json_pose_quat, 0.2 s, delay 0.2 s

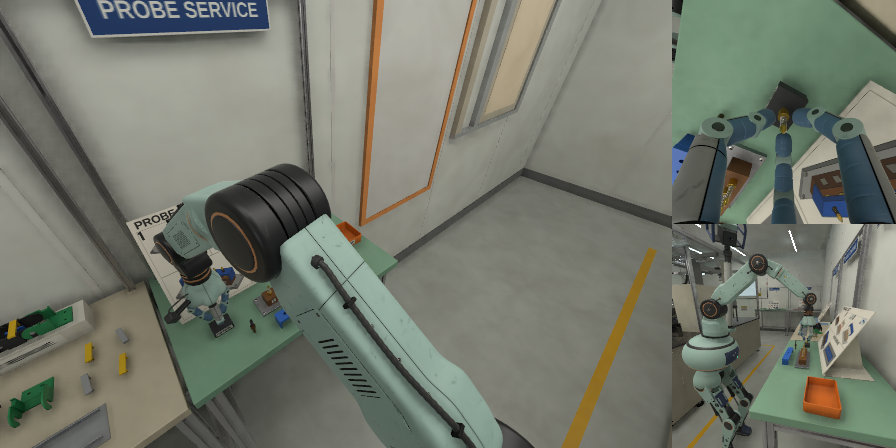R 546 136 938, -1 0 -100, 100 0 -1, 21, tips 0 -19 147, 16 9 147, -16 9 147. Base. Camera 38 155 1553, 61 -50 -62, -63 -77 0
{"arm": {"position": [0.546, 0.136, 0.938], "rotation": [0.001, -0.708, -0.707, 0.003], "gripper": 0.021, "thumb": [0.000, -0.019, 0.147], "index": [0.016, 0.009, 0.147], "middle": [-0.016, 0.009, 0.147]}, "base": [0.000, 0.000, 0.000]}

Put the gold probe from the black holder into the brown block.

{"arm": {"position": [0.546, 0.136, 0.937], "gripper": 0.011, "thumb": [0.000, -0.013, 0.147], "index": [0.011, 0.006, 0.147], "middle": [-0.011, 0.006, 0.147]}}
